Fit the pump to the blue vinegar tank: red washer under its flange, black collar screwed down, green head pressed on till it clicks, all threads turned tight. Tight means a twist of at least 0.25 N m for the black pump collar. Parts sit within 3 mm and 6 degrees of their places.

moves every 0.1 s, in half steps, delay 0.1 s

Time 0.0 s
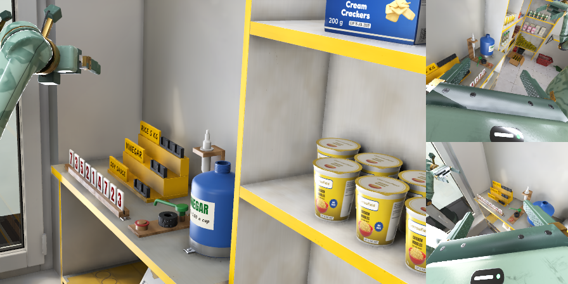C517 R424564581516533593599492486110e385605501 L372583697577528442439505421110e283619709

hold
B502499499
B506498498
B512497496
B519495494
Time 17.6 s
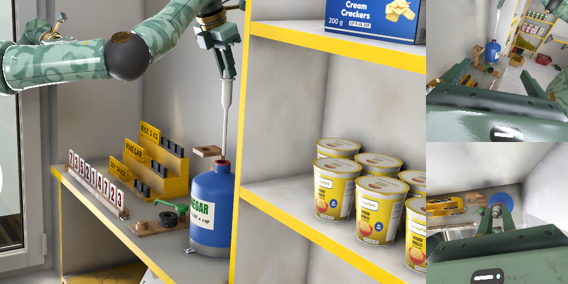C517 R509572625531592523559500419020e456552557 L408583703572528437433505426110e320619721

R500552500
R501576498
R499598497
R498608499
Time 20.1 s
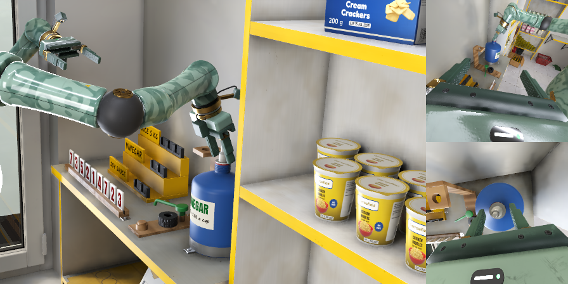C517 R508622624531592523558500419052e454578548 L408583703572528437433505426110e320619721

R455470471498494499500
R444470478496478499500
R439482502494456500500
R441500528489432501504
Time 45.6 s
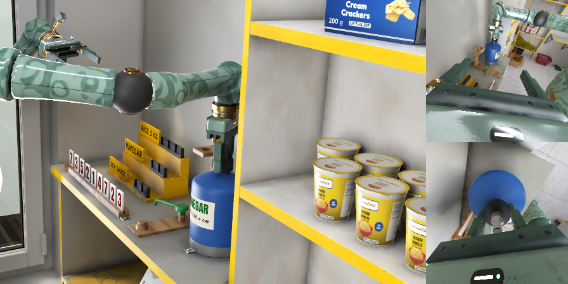C517 R509629624500600501439501420049e457573573 L408583703572528437433505426110e320619721

R501502496498610499500
R501502496497610501500
R501502496497610501500
R499502496497612501500
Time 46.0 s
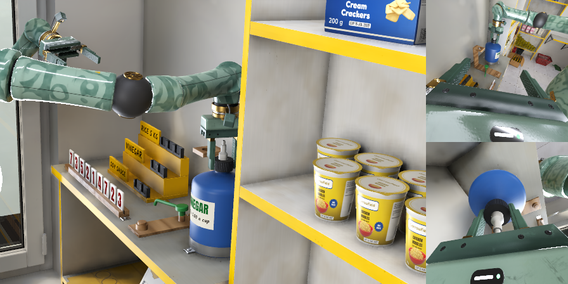C517 R508629624500600501401501490049e457575573 L408583703572528437433505426110e320619721

R499502496497610501500
R499502497499610502500
R499502497499606502500
R499502497499582502500
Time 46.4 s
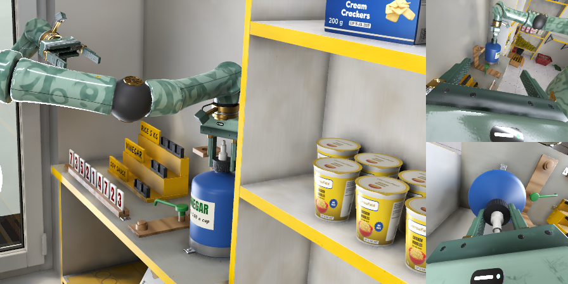C517 R508629624501600500424500565049e456577573 L408583703572528437433505426110e320619721

R499502497499554502500
R499502497499532502500
hold
R500500500500496500500
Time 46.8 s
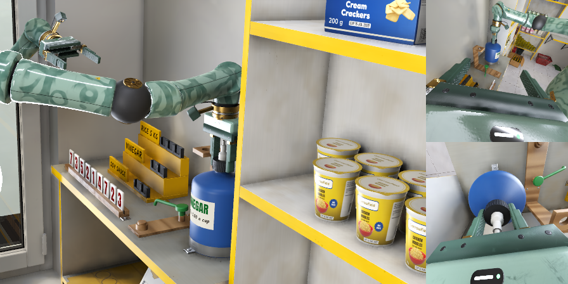C517 R508629624500600500440500580049e456578574 L408583703572528437433505426110e320619721

hold
hold
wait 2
R500500500500502500500
R500500500500508500500
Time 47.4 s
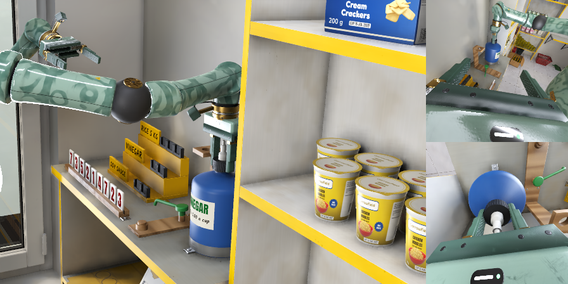C517 R508629624500600500439500579049e456578574 L408583703572528437433505426110e320619721

R500500500500512500500
R500500500500514500500
hold
hold
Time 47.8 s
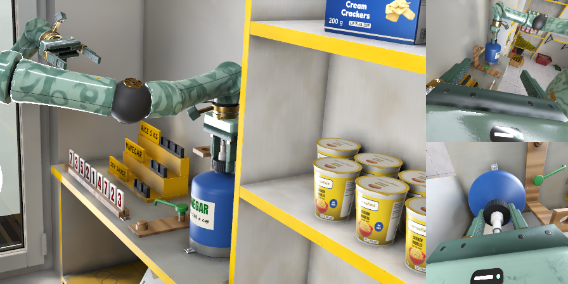C517 R508629624500600500441500581049e456578574 L408583703572528437433505426110e320619721

R500500500500508500515
hold
hold
hold
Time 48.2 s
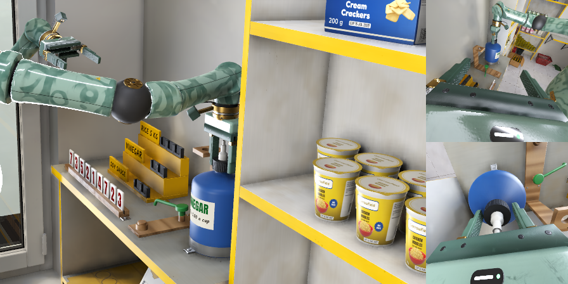C517 R508629624500600500443500582064e456578574 L408583703572528437433505426110e320619721

R499496497
R499486497500494500500
R498472499497486501500
R498448499497470503500
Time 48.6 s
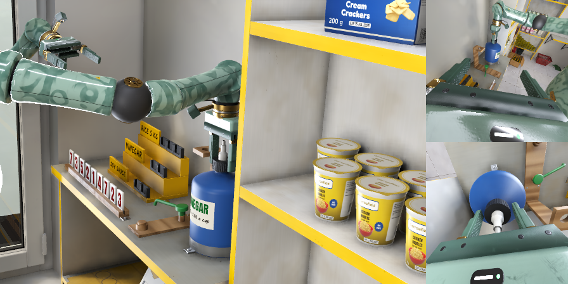C517 R508626624499600499440500580064e457576574 L408583703572528437433505426110e320619721

R497426501494456505500
R495416503492448506500
R487420507492444506500
R474448521491444503500
